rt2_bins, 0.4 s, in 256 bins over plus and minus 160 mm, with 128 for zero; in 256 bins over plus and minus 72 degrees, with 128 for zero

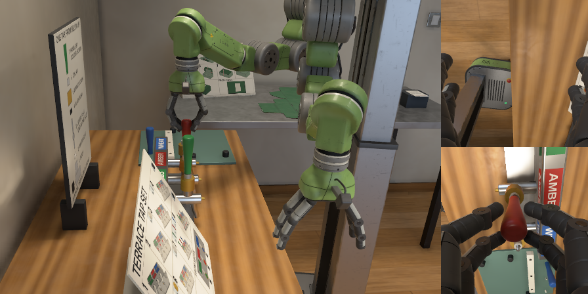R 418 197 248, 0 -1 -100, 99 12 0, 21, tips 18 -19 147, 18 18 147, -18 18 146, -18 -18 146. L 115 597 188, 0 0 -100, 99 13 0, 126, tips 18 74 147, 18 -74 147, -18 -74 147, -18 74 147. Base. Camera 278 1280 648, 4 -92 -39, -100 -6 4

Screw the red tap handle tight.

0 128 128 128 129 128 197 216 128 129 128 128 127 128 128 126 127 128 131 128 128 128 128 128 128 128 0 128 128 128 128 128 128 128 128 128 128 128 128 128 128 128
